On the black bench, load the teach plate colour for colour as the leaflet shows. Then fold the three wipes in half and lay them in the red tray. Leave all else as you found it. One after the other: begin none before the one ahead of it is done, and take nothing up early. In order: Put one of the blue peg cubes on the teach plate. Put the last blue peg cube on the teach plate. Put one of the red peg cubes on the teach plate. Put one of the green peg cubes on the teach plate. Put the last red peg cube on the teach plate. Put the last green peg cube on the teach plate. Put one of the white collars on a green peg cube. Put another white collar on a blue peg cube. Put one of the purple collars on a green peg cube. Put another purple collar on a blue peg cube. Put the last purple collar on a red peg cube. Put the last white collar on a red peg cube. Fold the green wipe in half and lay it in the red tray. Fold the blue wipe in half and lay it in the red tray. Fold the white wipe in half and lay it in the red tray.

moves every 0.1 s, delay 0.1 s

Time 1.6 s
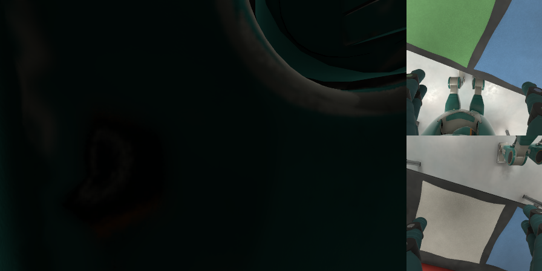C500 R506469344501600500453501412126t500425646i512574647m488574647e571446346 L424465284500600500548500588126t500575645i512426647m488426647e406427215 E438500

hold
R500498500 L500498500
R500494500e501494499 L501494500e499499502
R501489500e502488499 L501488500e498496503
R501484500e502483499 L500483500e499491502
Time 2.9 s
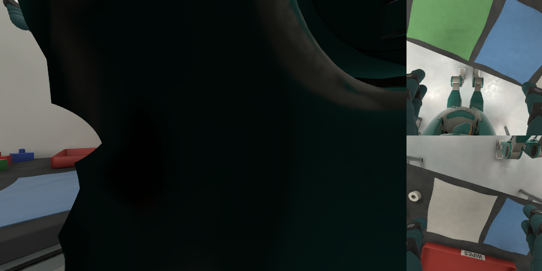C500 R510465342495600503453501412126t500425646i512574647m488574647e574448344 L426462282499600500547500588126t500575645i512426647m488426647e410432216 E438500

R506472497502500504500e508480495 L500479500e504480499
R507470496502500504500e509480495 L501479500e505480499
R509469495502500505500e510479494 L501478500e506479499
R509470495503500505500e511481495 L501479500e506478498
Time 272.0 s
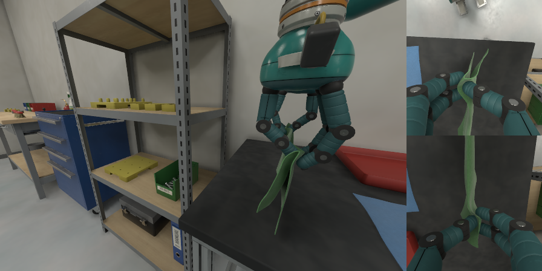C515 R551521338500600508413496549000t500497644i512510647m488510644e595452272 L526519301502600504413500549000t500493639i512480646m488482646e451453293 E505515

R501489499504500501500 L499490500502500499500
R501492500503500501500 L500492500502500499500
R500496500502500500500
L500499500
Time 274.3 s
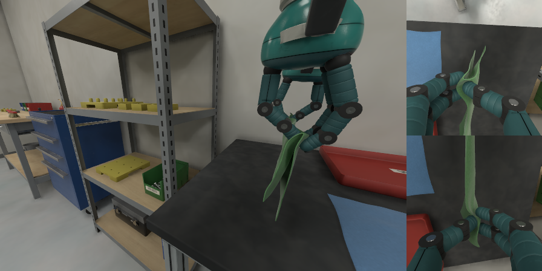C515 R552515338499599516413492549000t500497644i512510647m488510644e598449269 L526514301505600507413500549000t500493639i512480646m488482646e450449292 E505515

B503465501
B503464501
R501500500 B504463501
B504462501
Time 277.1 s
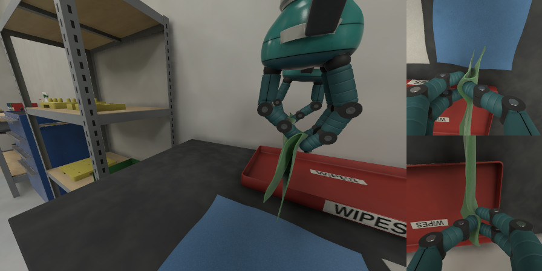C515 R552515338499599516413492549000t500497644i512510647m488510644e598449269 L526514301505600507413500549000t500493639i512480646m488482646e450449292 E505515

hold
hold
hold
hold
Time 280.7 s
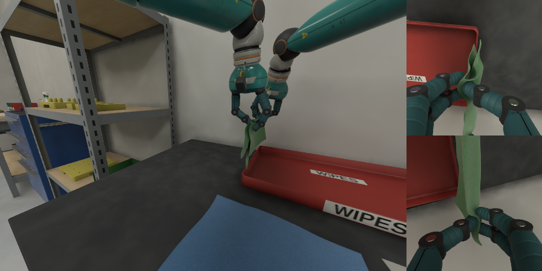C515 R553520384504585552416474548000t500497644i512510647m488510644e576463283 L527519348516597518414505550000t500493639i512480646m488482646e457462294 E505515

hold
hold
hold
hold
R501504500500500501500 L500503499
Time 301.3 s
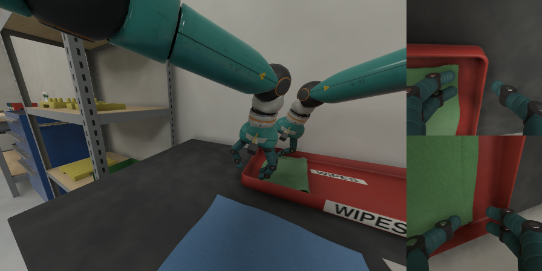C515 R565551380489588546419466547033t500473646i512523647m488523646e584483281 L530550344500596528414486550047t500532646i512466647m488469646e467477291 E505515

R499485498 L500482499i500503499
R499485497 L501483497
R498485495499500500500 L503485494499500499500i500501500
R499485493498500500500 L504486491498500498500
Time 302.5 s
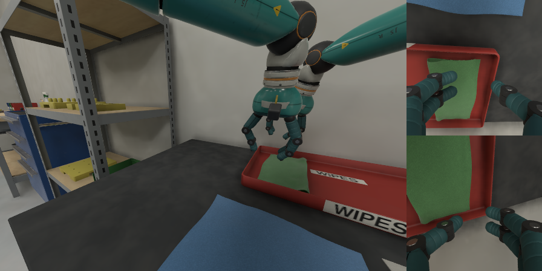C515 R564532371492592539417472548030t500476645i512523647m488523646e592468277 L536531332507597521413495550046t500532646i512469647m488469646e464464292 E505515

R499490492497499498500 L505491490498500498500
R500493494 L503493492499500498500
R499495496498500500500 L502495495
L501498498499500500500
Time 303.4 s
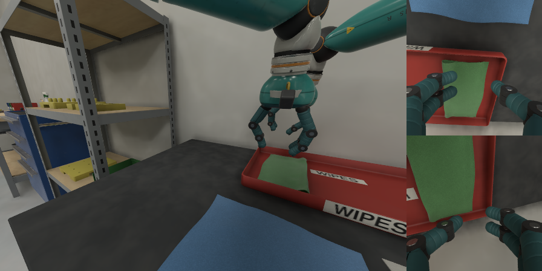C515 R563527367494593535416476549030t500476645i512523647m488523646e593464276 L538527328510598518413499550046t500532646i512469647m488469646e463462292 E505515

B481511495
R499499498 B468518493
B458524491
B452527489
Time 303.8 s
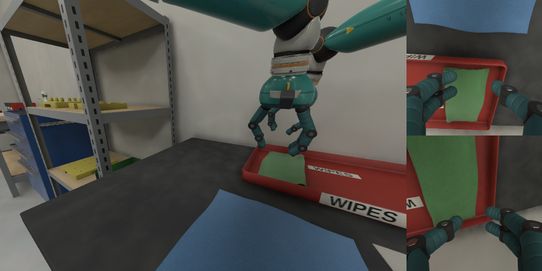C515 R563528367493594534416476549030t500476645i512523647m488523646e593464275 L538527328509598518413499550046t500532646i512469647m488469646e462462291 E505515

L499500499 B451528489
B456525490
B464521491
B475514494
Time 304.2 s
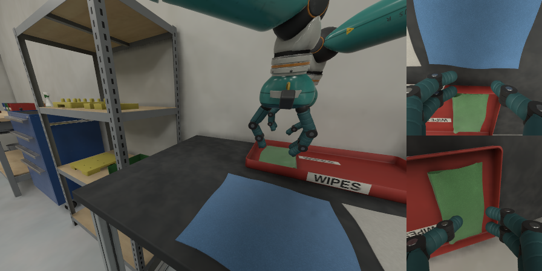C515 R563527367494593535416476549030t500476645i512523647m488523646e593464277 L538527328510598518413499550046t500532646i512469647m488469646e463462292 E505515

B488507497
hold
hold
hold
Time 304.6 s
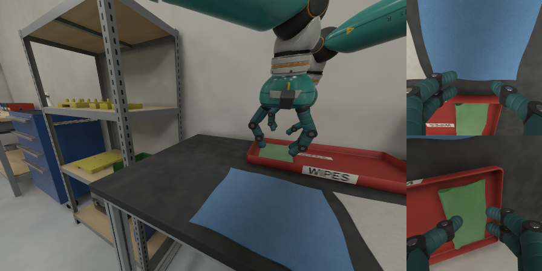C515 R563527367494593535416476549030t500476645i512523647m488523646e594464277 L538527328510598518413499550046t500532646i512469647m488469646e463462293 E505515

hold
hold
hold
hold
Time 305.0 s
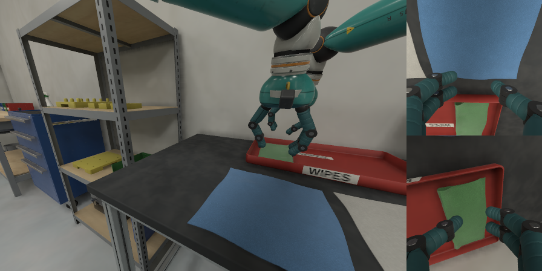C515 R563527367494593535416476549030t500476645i512523647m488523646e593464276 L538527328510598518413499550046t500532646i512469647m488469646e463462292 E505515

hold
hold
R496501495498499500500t500498500i500502500m500502500 L497501495499500501500t500502500i500498500m500499500
R492502490496499499500t500490500i500510500m500510500 L494502490498499501500t500509500i500491500m500491500
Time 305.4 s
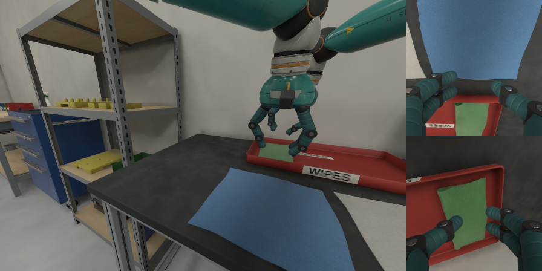C515 R563527367494593535416476549030t500476645i512523647m488523646e593464276 L538527328510598518413499550046t500532646i512469647m488469646e463462292 E505515

R488504486494498498500t500483500i500516500m500517500 L490503485497499501500t500509500
R485504482493498498500t500486500 L487504480496499502500
R483505480492497498500 L486504478496498503500
R484505480492497498500 L487504478496498503500
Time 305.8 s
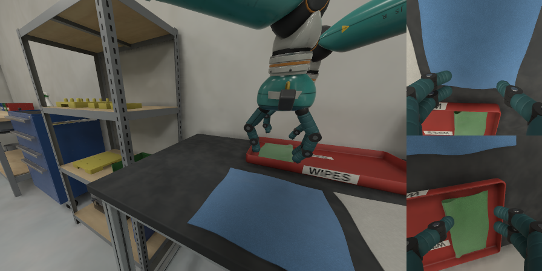C515 R559529361495596527415482549058t500462646i512536647m488537647e592463277 L534528322507599514413500549062t500540646i512461647m488461646e459461293 E505515

R484505480491497498500 L487504479496498503500
R483505480491498498500 L486504479495498503500
R484505481492498498500 L486504479495499503500
R486506482492497498500 L487506479495499503500
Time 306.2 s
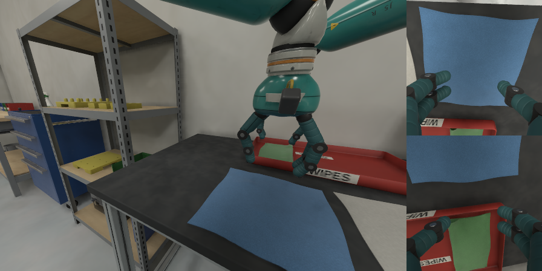C515 R551531351497599515412491547063t500459645i512539647m488540646e590462278 L528530312503600509411499546063t500541646i512460647m488460646e454460294 E505515

R488510483493498498500 L489510480496499502500
R488514484494499499500 L490514481497499501500
R490516485495500499500 L491515484498499501500
R493515487496500499500 L493515488498500501500
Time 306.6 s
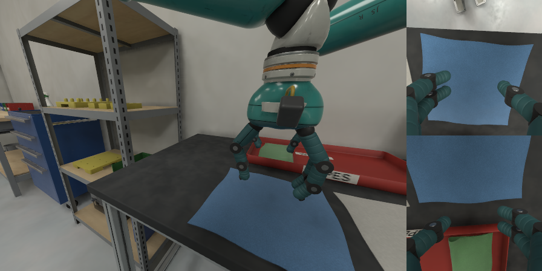C515 R546535344500600504411498545063t500459645i512539647m488540646e587463279 L523534303500600503411499545064t500541646i512460647m488460646e450461295 E505515

R495513491497500499500 L496512491
R496510493 L497509493499500501500
R498505496499500500500 L498505496
L499502499499500500500
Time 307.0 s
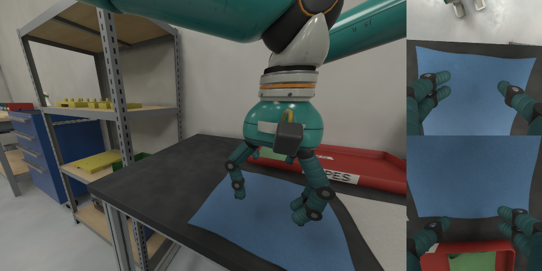C515 R543541339501600500411501545063t500459645i512539647m488540646e586465280 L521539298499600501411498545064t500541646i512460647m488460646e449463296 E505515

L500500500
hold
hold
R500502500 L500502500
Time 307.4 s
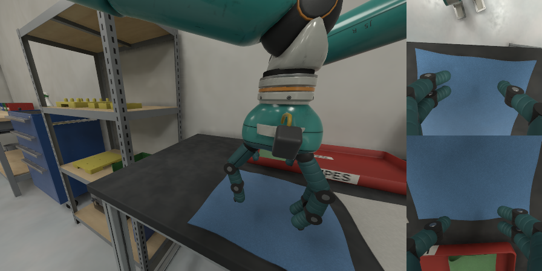C515 R543541339501600500411501545063t500459645i512539647m488540646e586466280 L520540298499600500411499545064t500541646i512460647m488460646e449464296 E505515

R500505501 L500505501
R501509501 L500509501
R501511501 L500511501
R501512500 L500511501
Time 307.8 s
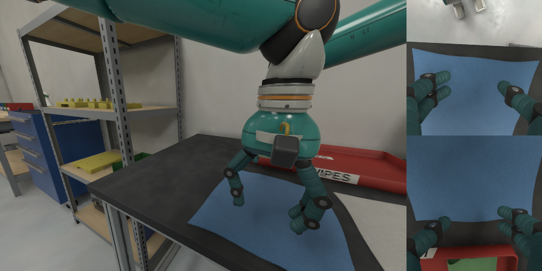C515 R543543339501600500411501545063t500459645i512539647m488540646e586467280 L520542298499600500411499545064t500541646i512460647m488460646e449465296 E505515

R501511500 L500511501
R501511501 L500512501
R501512501 L499512501
R501512500 L499511501
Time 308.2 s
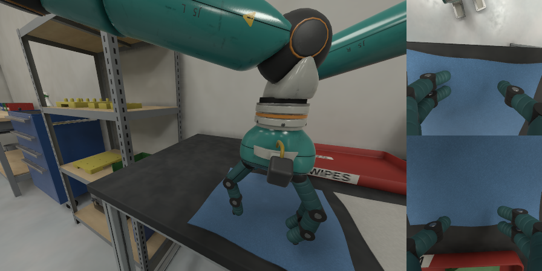C515 R544549339501600499411501545063t500459645i512539647m488540646e586470281 L520547299499600500411499545064t500541646i512460647m488460646e450468296 E505515

R501511500 L500511501
R500511501 L500512501
R500512501 L500512500
R500511500 L500510500
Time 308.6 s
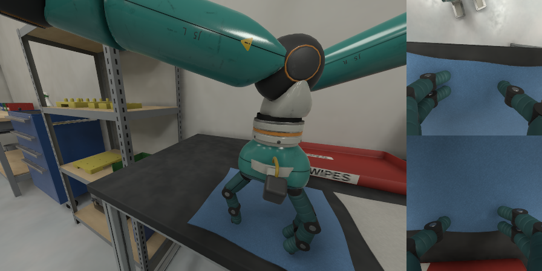C515 R544554339501600499411501545063t500459645i512539647m488540646e585473281 L520553299499600500411499545064t500541646i512460647m488460646e450471296 E505515

R500509500 L500509500
R500507500 L500508500
R500506500 L500505500
Ri500501500 L500504500
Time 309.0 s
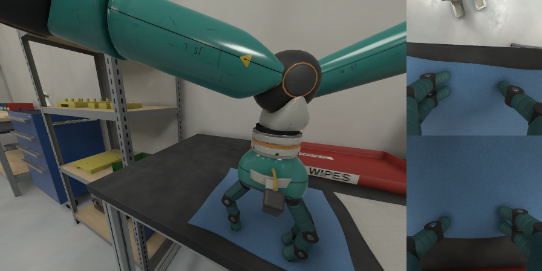C515 R544558339501600500411501545063t500459645i512539647m488540646e585475281 L520556299499600500411499545063t500541646i512461646m488461646e451474296 E505515

hold
hold
Li500498501
Rt500504500i500496500m500496500 Lt500496500i500504501m500504501
Rt500510500i500495500m500495500 Lt500495500i500505501m500505501
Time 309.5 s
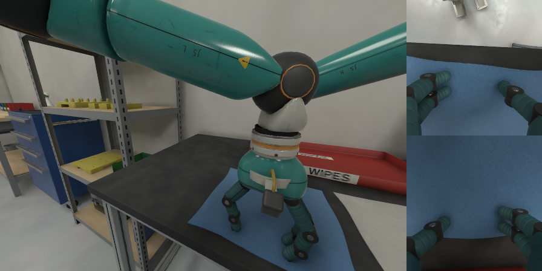C515 R544558339501600500411501545063t500459645i512539647m488540646e585475281 L520556299500600500411500545063t500541646i512461646m488461646e450474296 E505515

L499503501t500495500
Rt500499500i500495500m500495500 Lt500495500i500505500m500505500
Rt500498500i500495500m500495500 Lt500495500i500505500m500505500
Ri500495500 Lt500495500
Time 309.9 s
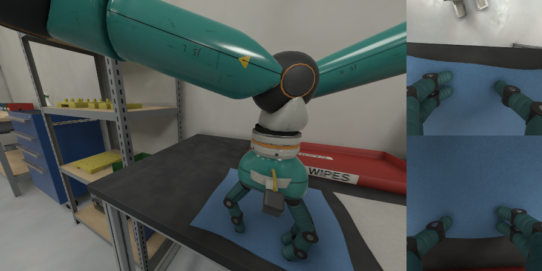C515 R544558339501600500411501545059t500461646i512537647m488537646e584475282 L521556299500600500411500545056t500536646i512464647m488463647e450474296 E505515

Ri500495500m500495500 Lm500505500
Ri500495500m500495500
Ri500495500 L498503501501500502500
Rt500505500i500497500m500497500 Lt500499500i500501500m500501500
Rt500515498i500490498m500490498 Lt500490498i500507499m500507499
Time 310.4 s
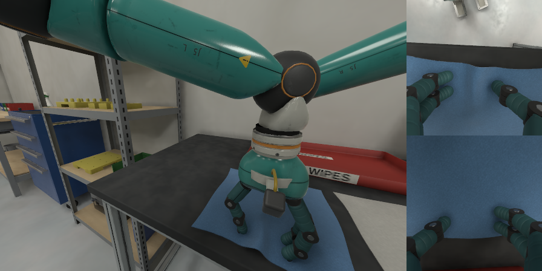C515 R544558340501600500411501545058t500459646i512534647m488534647e584475282 L521556299500600500411500545051t500532646i512464647m488464647e450474296 E505515

Rt500524495i500483496m500483496 Lt500481495i500514498m500515498
Rt500526493i500480495m500481495 Lt500477492i500520496m500520496
Rt500521494i500484496m500484496 L497503502t500485495i500518497
Rt500508499i500491500m500491500 Lt500495500i500512499m500507499
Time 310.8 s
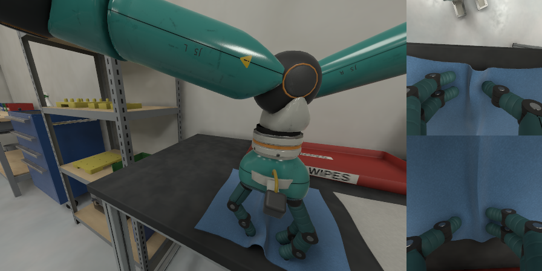C515 R544558339501600499411501545024t500479642i512520644m488520643e584475281 L521556299500600500411500545025t500515641i512470645m488475645e450474296 E505515

Rt500499503i500497502m500497502 Lt500502503i500505501m500501501
Rt500496504i500501503m500501503 Lt500504504i500502501m500499502
Rt500496503m500501502 Lt500504503i500501501m500498502
Lt500503502
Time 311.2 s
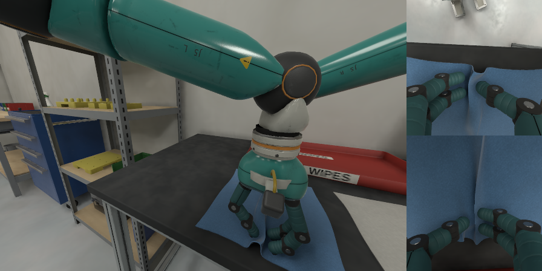C515 R544558339501600500411501545011t500484642i512513644m488513644e585475281 L520556299499600501411499545014t500511642i512480645m488482644e451474296 E505515

Rt500498501i500501501m500501501 Li500500501
Rt500497501m500501501 Lt500502501m500498501
Rt500499501i500500501m500500501 Lt500500501i500501501m500499501
Rt500506499i500495499m500495499 Lt500493498i500507499m500505499
R500503500t500514495i500489496m500489496 L499503500500500499500t500485493i500513496m500511496
Rt500519492i500485494m500485494 Lt500481490i500517494m500515494
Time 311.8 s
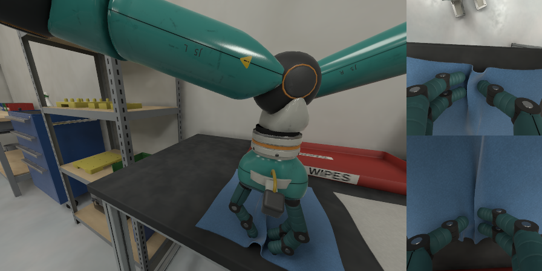C515 R544558339501600500411501545008t500485643i512511645m488511645e585475281 L520556299499600500411499545011t500510643i512481645m488483645e451474296 E505515

Rt500516493i500487495m500487495 Lt500486493i500516495m500513496
R501502500i500487495
Ri500487495m500489496
Rm500488495 Lt500489495i500513496m500511496
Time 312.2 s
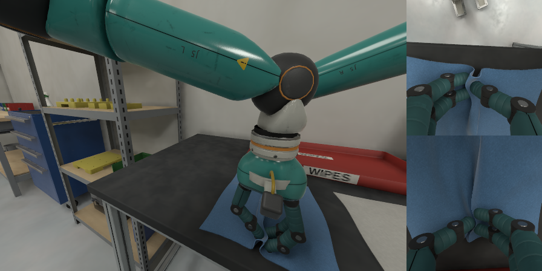C515 R544558339501600500411501545000t500492641i512507644m488506644e584475281 L520557299500600501411500545000t500503640i512487644m488488644e450474296 E505515

Rt500513494 L499502500m500512496
Ri500487494 Lt500488494i500514495
hold
Rm500488495 Lm500513495
Li500514495
Rt500514493
Ri500486494 Lt500487494
L499502500
R501499500 L499498500t500487493
R501494500m500487495 L499494500t500486492i500515494m500514494
R501487500 L500487500
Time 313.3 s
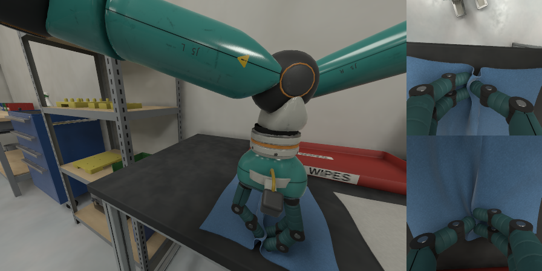C515 R544557339501600499411501545000t500493641i512506645m488505644e585475281 L520556299500600500411500545000t500503641i512488645m488488645e450474296 E505515

R501481500t500514493 L500481500
R500479499i500486494m500488494 L500480499
R499480500 L500481499
R500481500 L500481500i500514494
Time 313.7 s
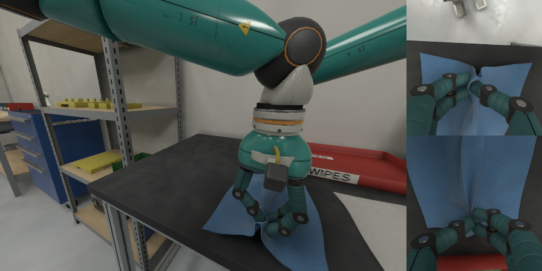C515 R544549339501600500411501545000t500493642i512505645m488504644e586471281 L520548299500600501411500545000t500503641i512488645m488488645e449469296 E505515

R500481500i500486493m500487494 L500480500
R500481500 L500480500
R500480500 L500481500
R499480500t500515493 L500481500
